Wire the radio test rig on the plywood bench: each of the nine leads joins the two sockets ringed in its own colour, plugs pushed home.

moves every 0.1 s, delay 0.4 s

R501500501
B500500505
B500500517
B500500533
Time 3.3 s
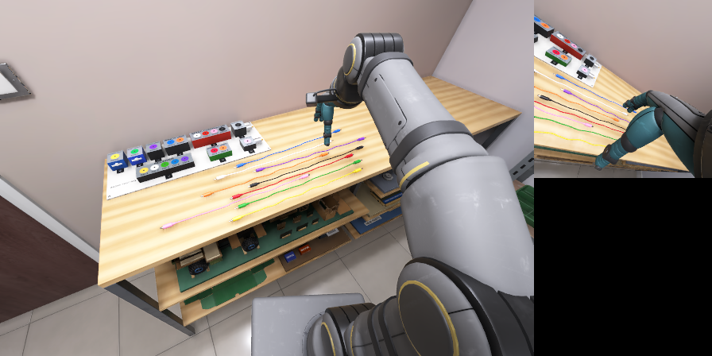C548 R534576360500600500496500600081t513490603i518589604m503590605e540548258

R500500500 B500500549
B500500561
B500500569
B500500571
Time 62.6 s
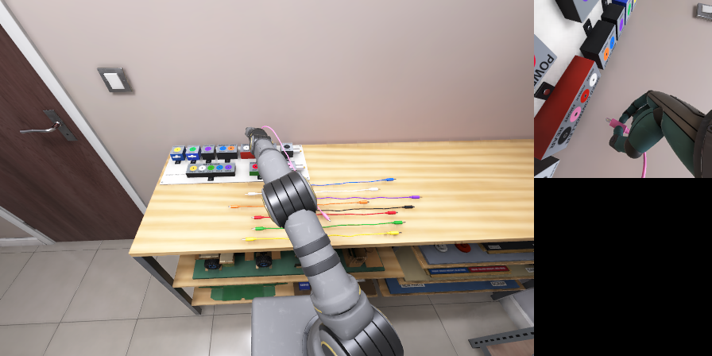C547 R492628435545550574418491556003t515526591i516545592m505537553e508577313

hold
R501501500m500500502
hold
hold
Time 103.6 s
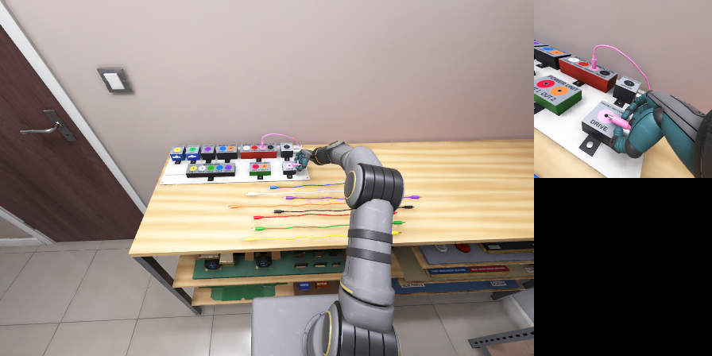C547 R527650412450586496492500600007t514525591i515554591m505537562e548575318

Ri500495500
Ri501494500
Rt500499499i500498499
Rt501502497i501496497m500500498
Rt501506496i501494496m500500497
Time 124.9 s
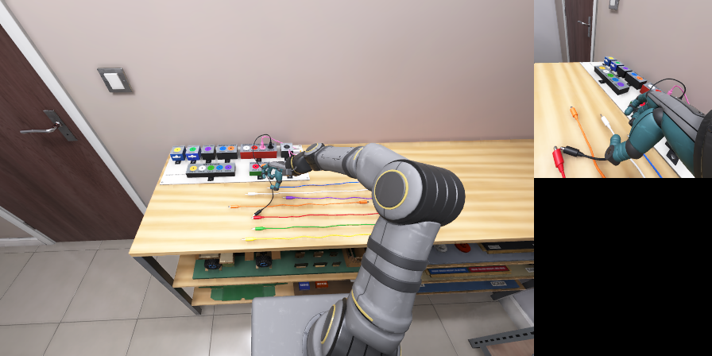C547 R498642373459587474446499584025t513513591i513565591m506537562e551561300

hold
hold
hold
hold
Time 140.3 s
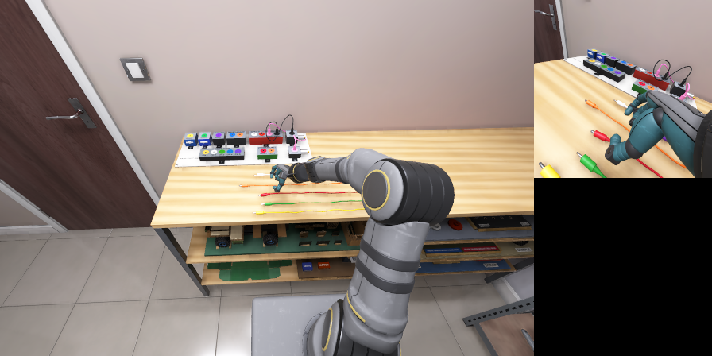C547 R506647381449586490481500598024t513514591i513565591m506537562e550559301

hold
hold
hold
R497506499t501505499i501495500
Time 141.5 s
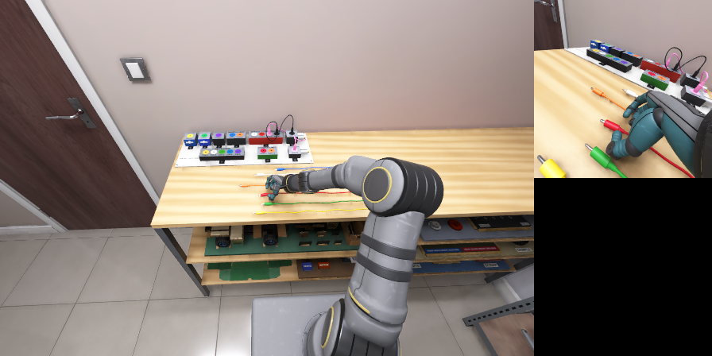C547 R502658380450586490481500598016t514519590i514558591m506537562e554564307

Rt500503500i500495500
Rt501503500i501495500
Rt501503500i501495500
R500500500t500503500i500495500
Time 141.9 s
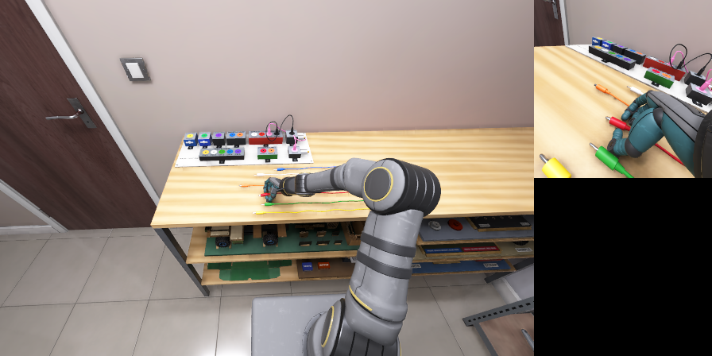C547 R500661380451587490481500598010t514522590i515552591m506537562e556567309

Rt500500499i500499499
Rt500503498i501497497m500500499
Rt500506497i501495496m500500497
Rt501507497i501494497
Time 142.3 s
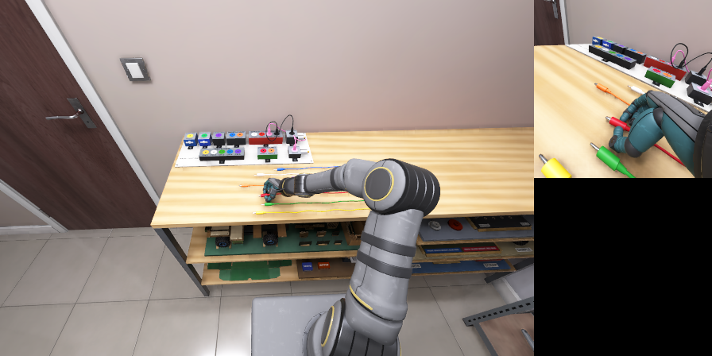C547 R500661380451587490481500598004t515526591i516547592m506537562e556567309

Rt501507497i501493497m500500497
R500498500m500500497
R500492500t501507498
R500482500m500500497
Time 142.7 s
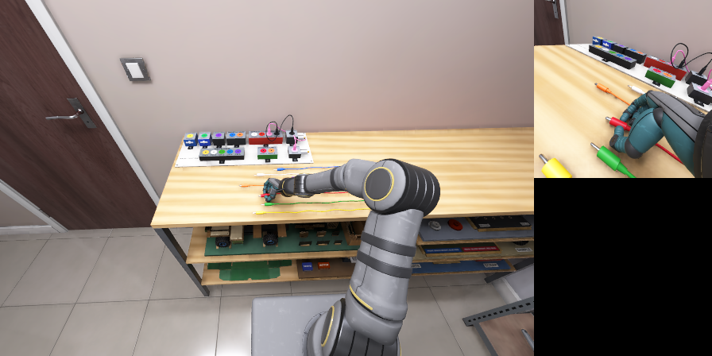C547 R500661380451587490481500598002t514527590i516546591m506537561e556567309

R501467499
R501454500
R500446500t501507497m500500498
R500445500
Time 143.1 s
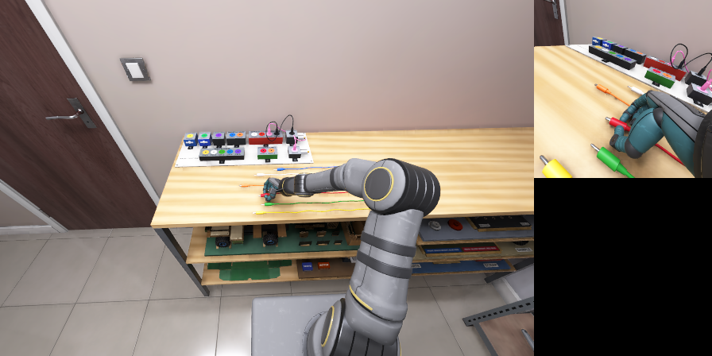C547 R500660380451587490481500598002t515527590i516546591m506537557e556567309

R500452500
R501463500m500501498
R501477500
hold
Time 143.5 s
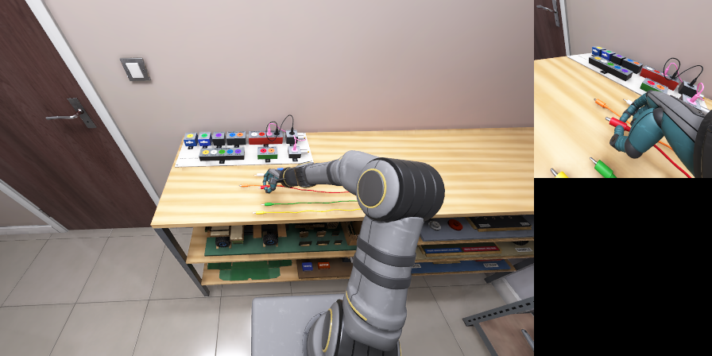C547 R500647380451587491481500598002t515527590i516546591m506537555e549560302

hold
hold
hold
B501501500
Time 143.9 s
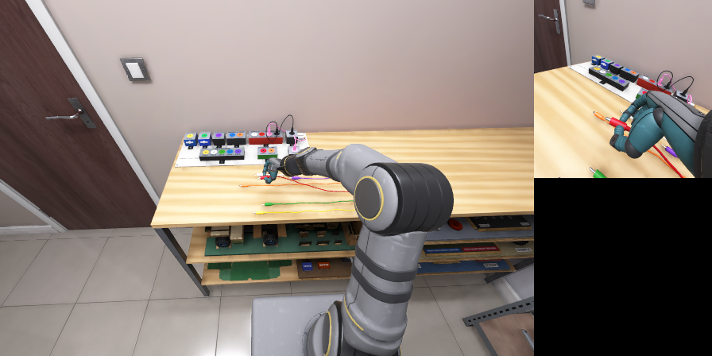C547 R500636380451587490481500598002t515527590i516546591m506538553e545554295

B508505500
R500500500 B520514500
B533523500
B542529500
B544531500
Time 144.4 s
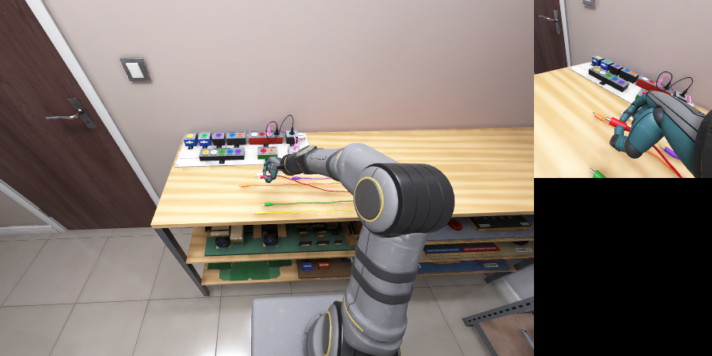C547 R500635380451587490481500598002t515527590i516546591m506538553e544554295

B541529501
B532522501
B519513500
hold
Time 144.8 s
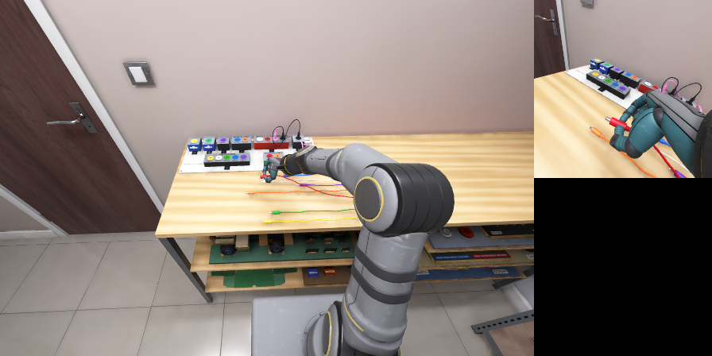C547 R494640380451587491483500598002t515527590i516546591m506538553e537559295

hold
hold
hold
hold
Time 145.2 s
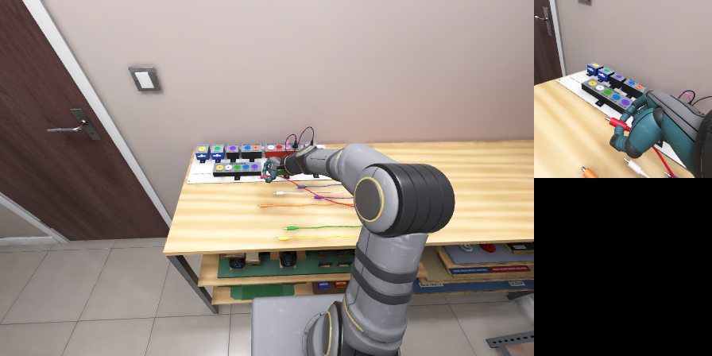C547 R500636377451587490481501598002t515527590i516546591m506538553e544554290

hold
hold
R503496505503499495500
R506493510505497490500
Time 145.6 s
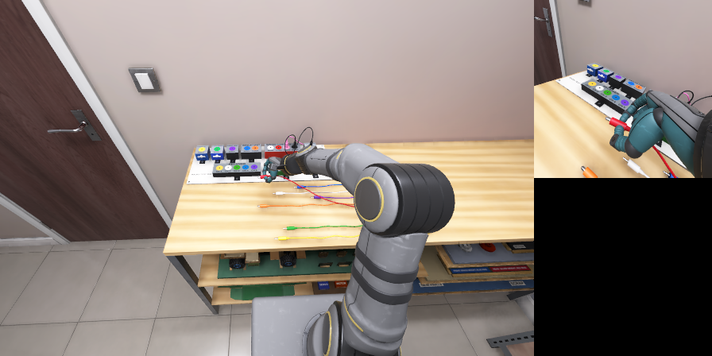C547 R504638378451587490480500598002t515527590i516546591m506538553e549557293

R510487518510495482500
R513483525513494476500
R515480531516493472500
R515479534517492470500
R514481537517492469500
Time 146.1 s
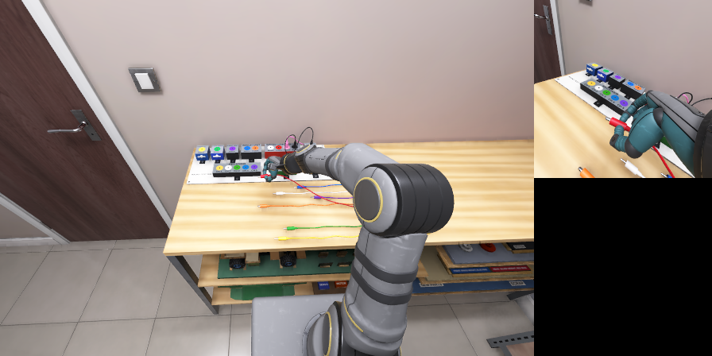C547 R505638379454589491479499598002t515527590i516546591m506538553e549557293

R513483540518492468500
R512486543518492468500
R512488544518492468500
R510491545518492468500
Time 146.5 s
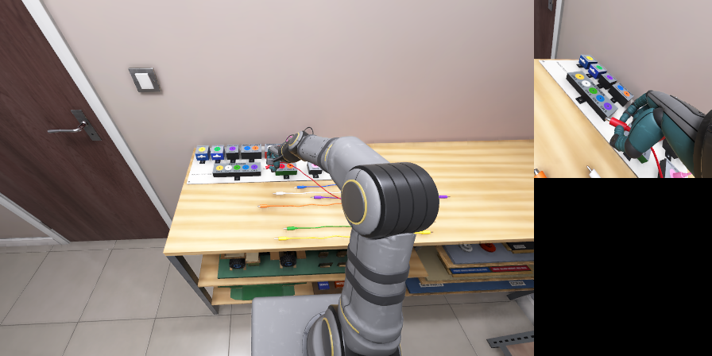C547 R510632389484599505469490595002t515527590i516546591m506538553e542557293

R509495545518492468500
R506497546518491468500
R505500546518491468500
R503503547518491468500
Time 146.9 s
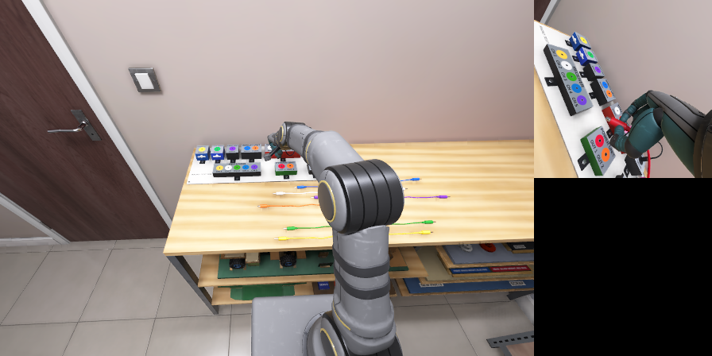C547 R514628401512597521458486590002t515527590i516546591m506538553e536560296

R503507547518492468500
R502514545517492470500
R502523541515493474500
R501532533511494481500
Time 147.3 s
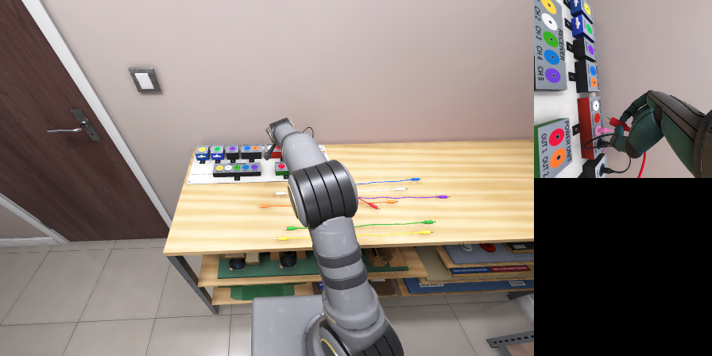C547 R517627416539583541446485583002t515527590i516546591m506538553e526567302

R501538525507496487500
R502538516
R502533510502499496500
R503522505
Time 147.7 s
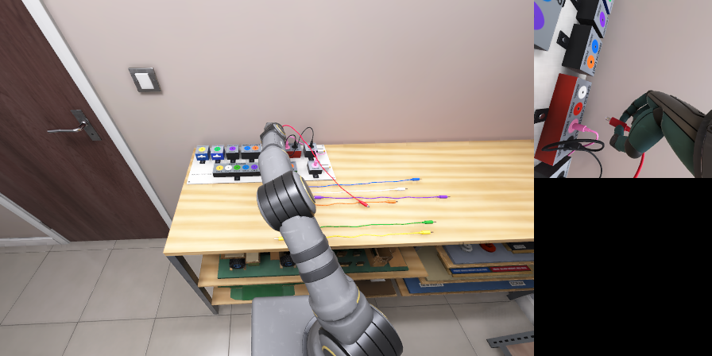C547 R519629430558558557435490575002t515527590i516546591m506538553e515581309

hold
hold
hold
hold
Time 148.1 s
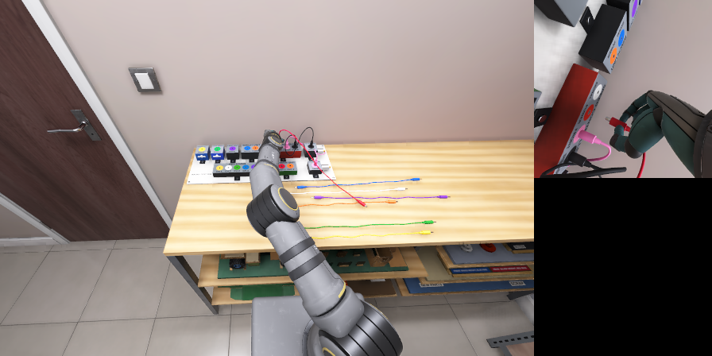C547 R519640437562547563432493573002t515527590i516546591m506538553e510596314

hold
R501500500
hold
hold
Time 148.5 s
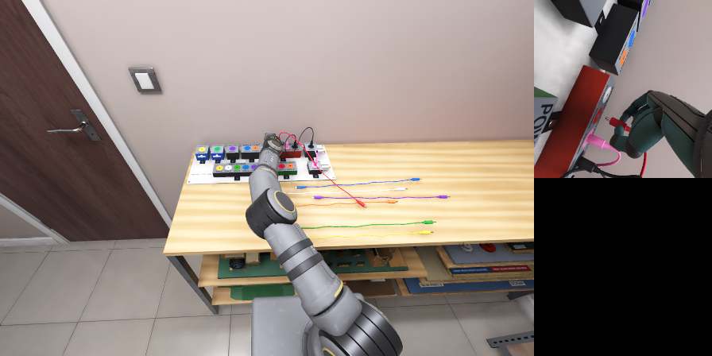C547 R519643438562547563431493572002t515527590i516546591m506538553e510599315

hold
hold
hold
hold
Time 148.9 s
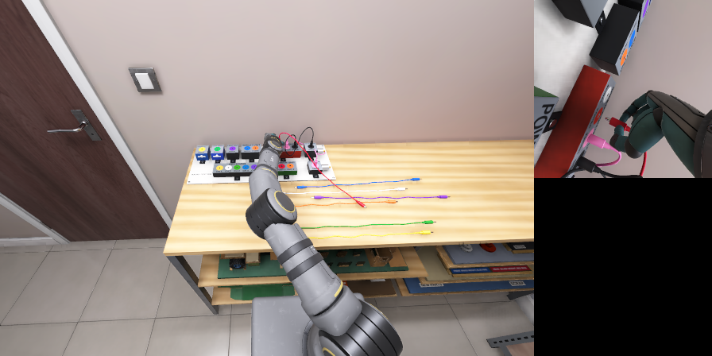C547 R519643438562547563431493572002t515527590i516546591m506538553e510599315

R502504500498500500500
R502508500496500499500
R502510500
R501509500
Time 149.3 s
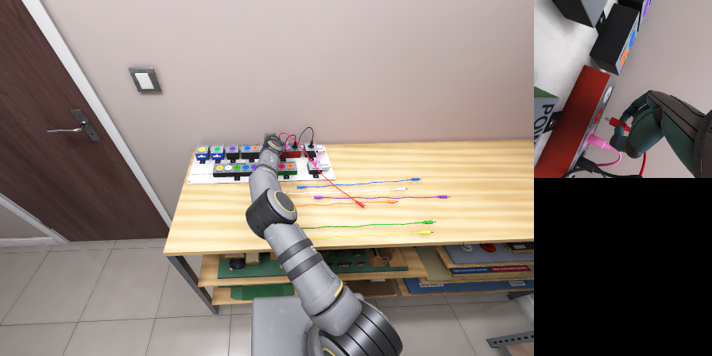C547 R519643438562547563431493572002t515527590i516546591m506538553e510599315

R501507500
hold
hold
hold
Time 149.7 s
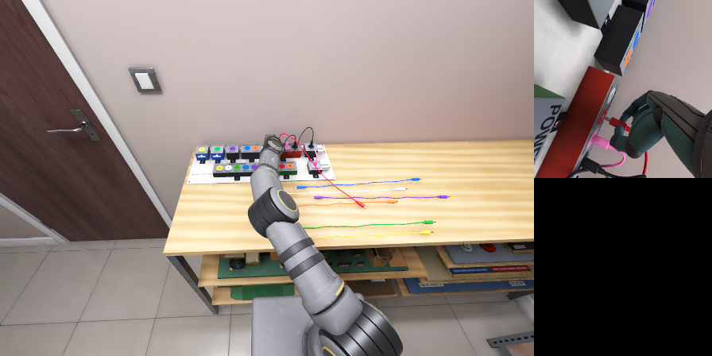C547 R519645438562548562431496573002t515527590i516546591m506538553e511599316

hold
hold
Rt501509496i502490494
R501501500t503517491i504484489m500499501
R501504500t503523486i505479483
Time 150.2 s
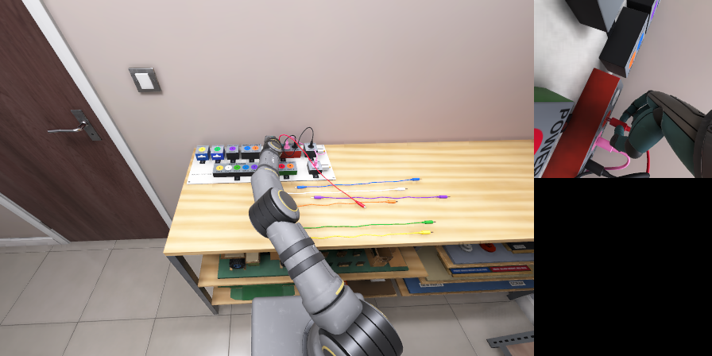C547 R519646438563548561431497573002t515527590i516546591m506538553e511600316

R501507500
R501510500t504524485i506478482m500501500
R501512500i506478481m500501499
hold
hold
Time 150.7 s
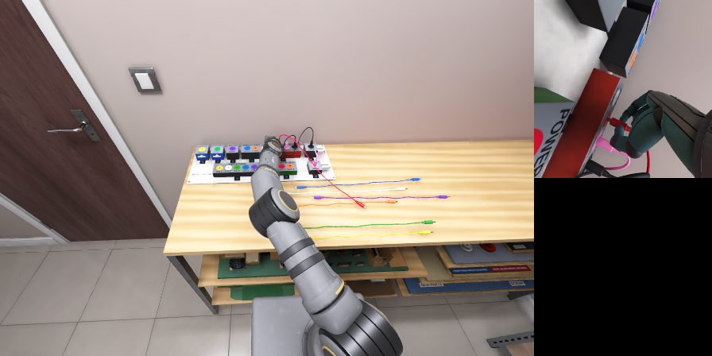C547 R519647438562548562431496573001t514528590i516546592m506537553e511600316

R501507500499500500500
hold
hold
hold
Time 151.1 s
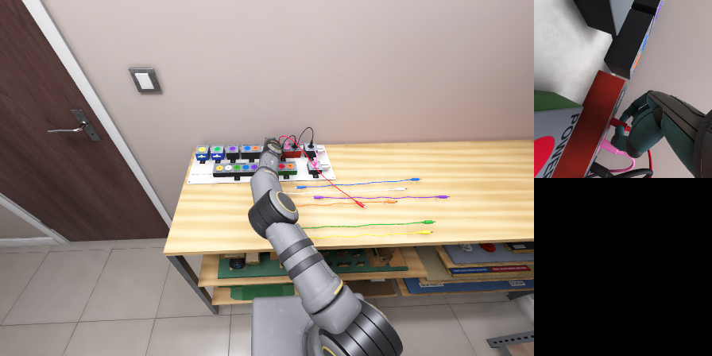C547 R519648438562548562431496573001t514528590i515546592m506538553e511602316

hold
R501502500t503513493i503487491
R500497500t501500500i500499500
R496490496t500499500i500501500
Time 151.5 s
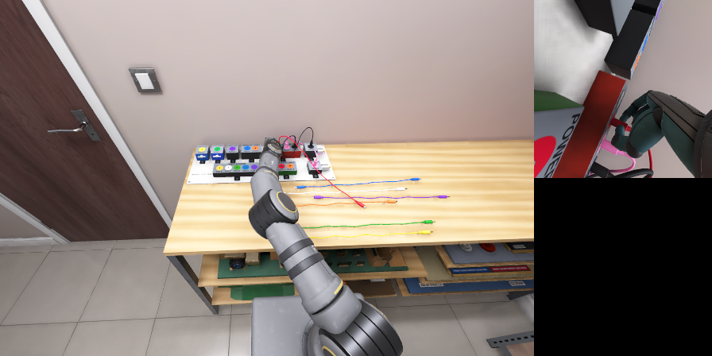C547 R519649438562548562431496572001t513528590i515546592m506538553e511602317

R492480492t500498500i500502500
R488467488t500498500i500502500
R487458485500500501500t500497500i500503500
R492452483496502506500t500492500i499510499m500499504
R499450482492504512500t499488501i498514499m500498506
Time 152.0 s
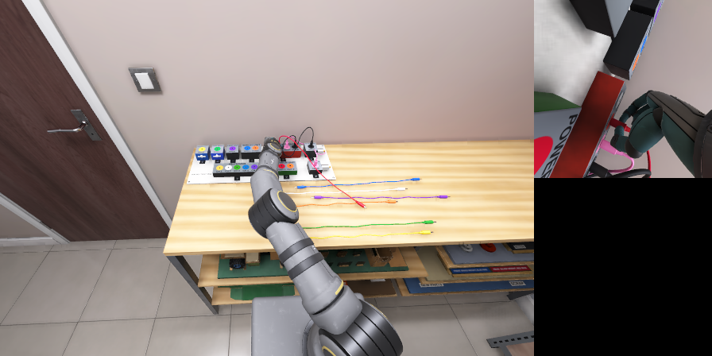C547 R519647437563549561431497573003t514527591i515547593m506538553e511600316

R511459483487506519500t499489500i498514499m500499507
R521470485484507524500t500494500m499500505
R531480486482509527500m499500504
R538485484482512528500
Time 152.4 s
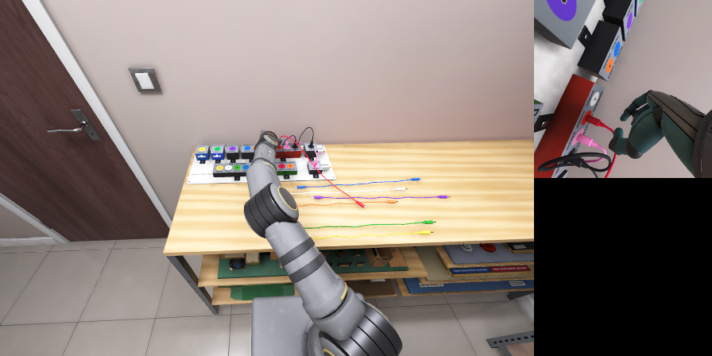C547 R512631430562553558434496575014t514520591i515556592m506537556e507584309

R545489480484517527500
R551493476486522525500
R556497471488527520500
R560499468491531514500
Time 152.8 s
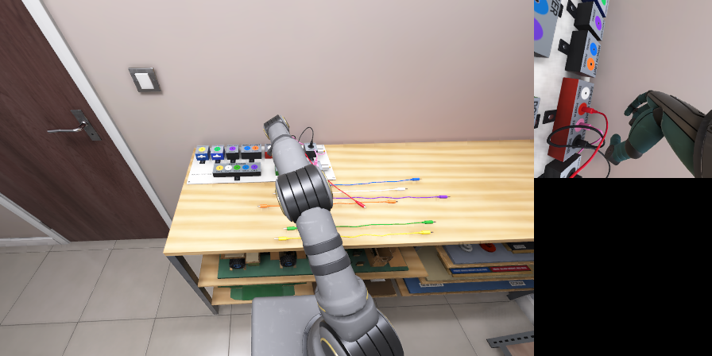C547 R521627428551574544440494580024t513514591i513565591m505536561e524577311

R561500465494534508500
R560501463496536503500
R558505461497537499500
R556510458497537496500
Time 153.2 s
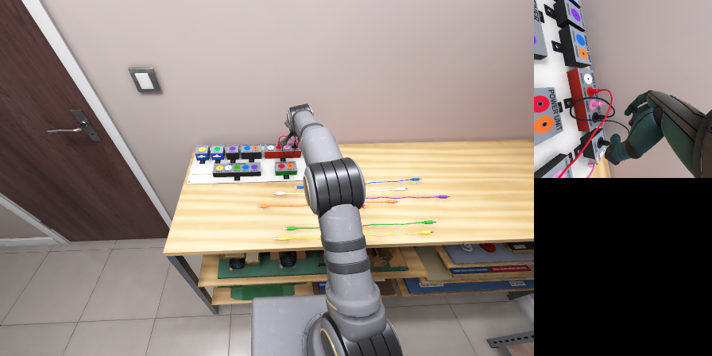C547 R539626418537591519466494594024t514514591i513565591m505536562e535569309

R554517456496536493500e474502493
R551523453495536491500
R548530451494536490500
R546534449494535489500
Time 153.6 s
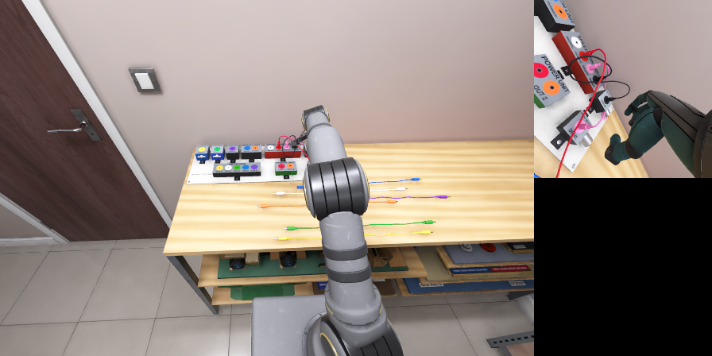C547 R555627408538592503499498600024t514514591i513565591m505536562e533566305

R545538449494534488500
R544539450493533488500
R538540456494527489500
R531539464495521492500
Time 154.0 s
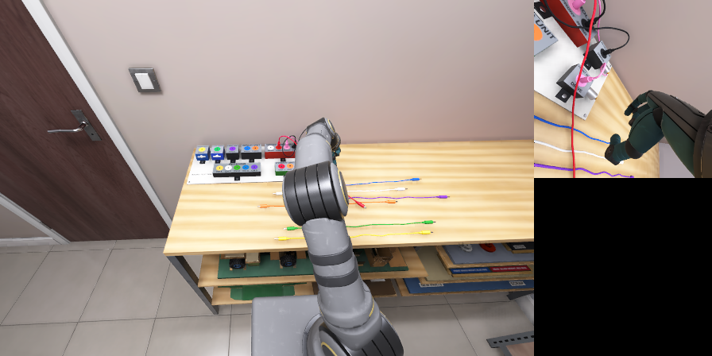C547 R572636391543588480541502591024t514514591i513565591m505536562e524569304

R523535474497513495500
R516528482
R509519490
hold
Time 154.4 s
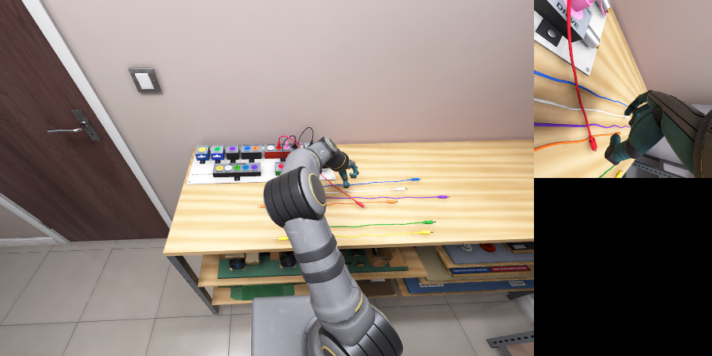C547 R584647378543582462565501576024t514514591i513565591m505536562e519575307

hold
hold
hold
hold
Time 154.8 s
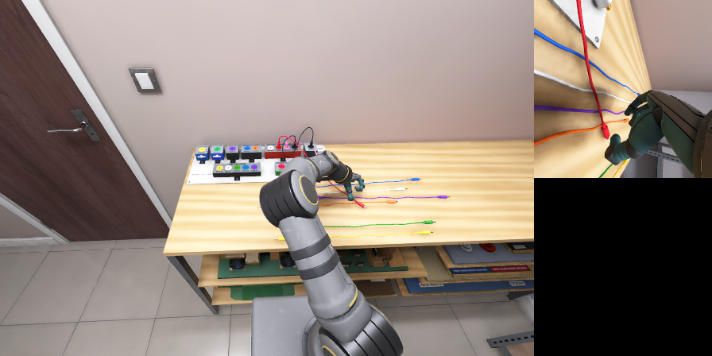C547 R588655372542580457571500570024t514514591i513565591m505536562e517580310

R503506497t500505500i500495500
R506511494499501499500
R508516491i500495500
R509517491i500495500
R508515492i500495500
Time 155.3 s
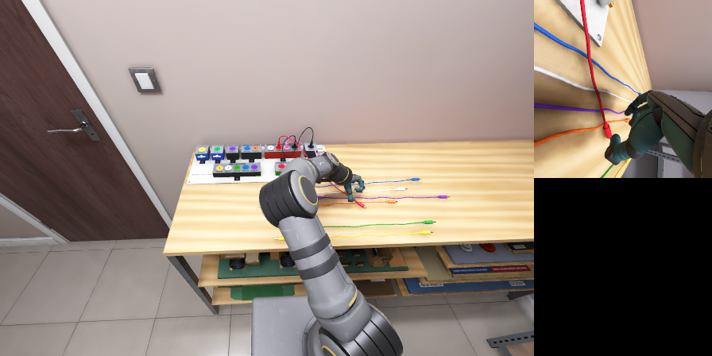C547 R589656372542580457571500570024t514514591i513565591m505536562e517581311

R507512494t501502500i501495500
R505508496t501503500i501495500
R503505497t501504500i501495500
R502504498t500504500i500495500
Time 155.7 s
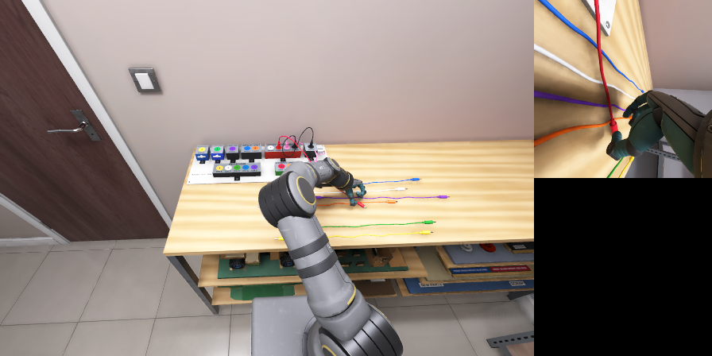C547 R591660369543579456572500570016t514519591i514558592m505536562e517583312

R502503498t500504500i500495500
Rt500503500i500495500
Rt500503499i501495500
Rt500503500i500501500
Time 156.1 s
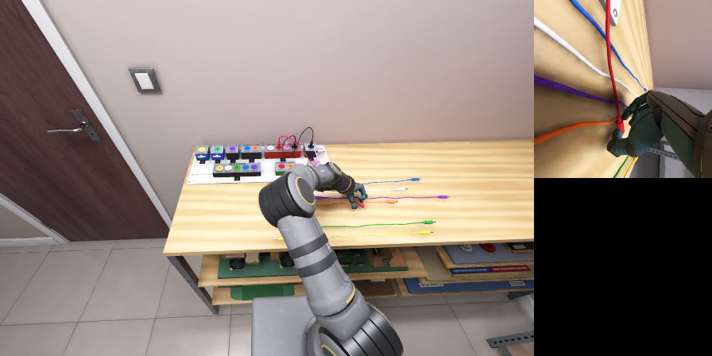C547 R592663368543579456572500570010t515522591i515553592m505536562e517584313

Rt500503500i500501500
Rt500503500
Rt500504500
Rt500500499
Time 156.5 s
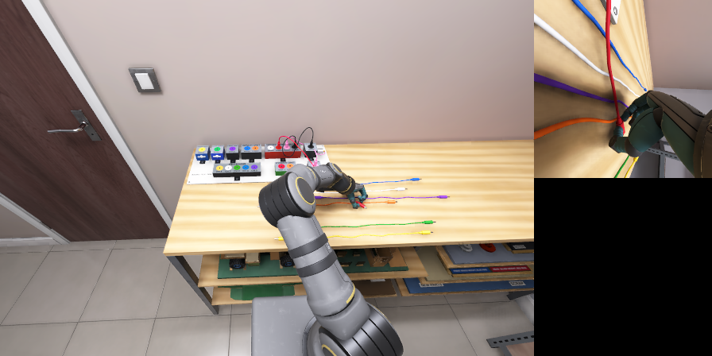C547 R593663368543579456572499570004t515526591i515550592m505536562e517584313

Rt500503498i500497499
Rt501504497i501495498m500500499
R501500499t501502499i501497499
R500499499t500498500i500501500m501500500
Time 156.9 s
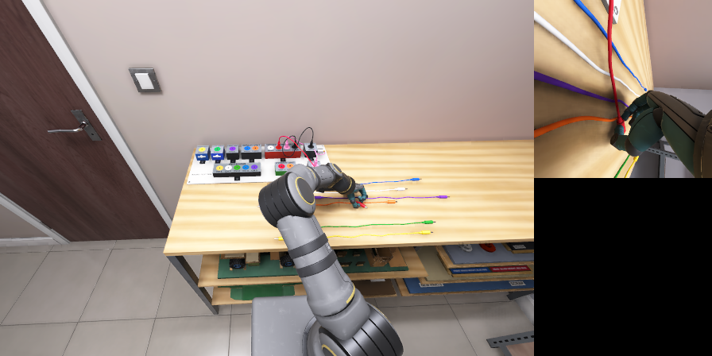C547 R593663368543579456572499570002t514529591i515551591m505536562e517584313

Rt500496501i499503501m500500501
R500499500t500496501
Ri499503501
Ri499503501
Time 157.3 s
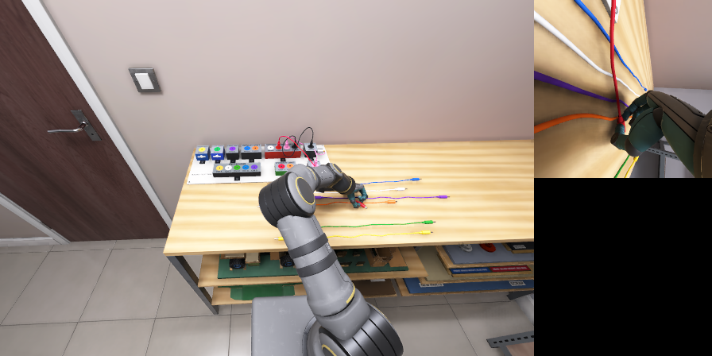C547 R593663368543579456572500570001t515529590i515550591m505536561e517584313

Ri500501500
hold
hold
Rt500503500i500497500
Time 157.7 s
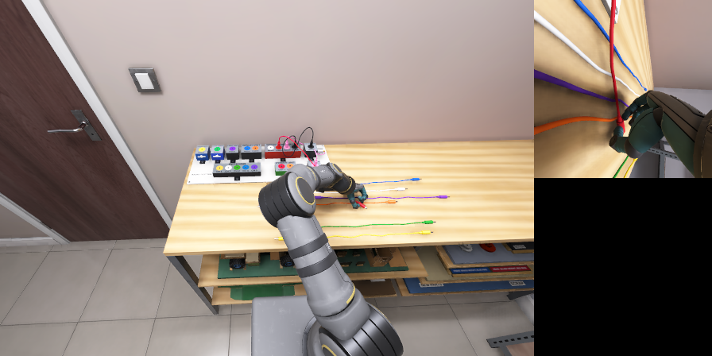C547 R593663367543579456572500570007t515526591i515553592m505536562e517584313

Rt500505500i500495500
hold
Ri501495500
Rt500497500i501495500
Rt500499499i500498499
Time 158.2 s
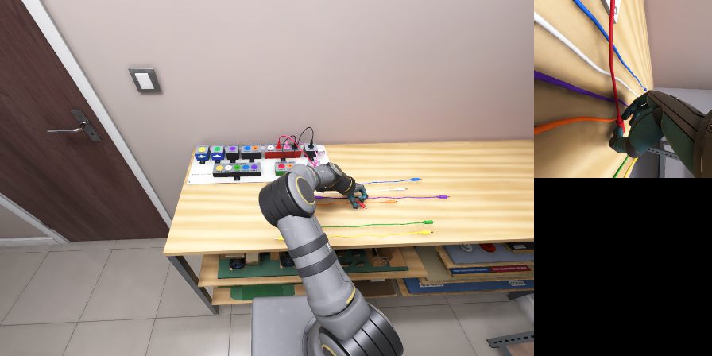C547 R593663367543579456572500570006t515526591i515553592m505536562e517584313

Rt501504497i501494497m500500498
Rt501509496i501492495m500500497
hold
Rm500500497
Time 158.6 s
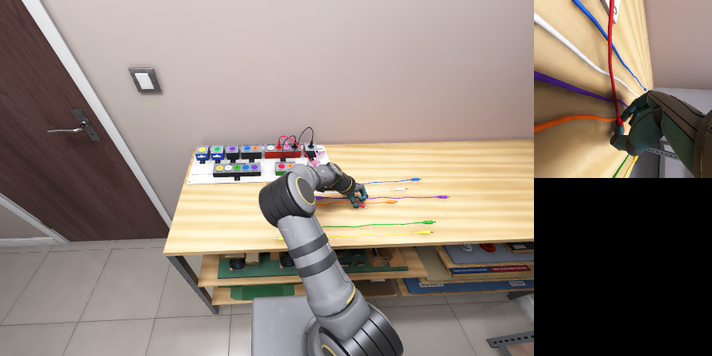C547 R593663368543579456572500570002t515528591i515549593m505536562e517584313

hold
Rm500500497
hold
hold
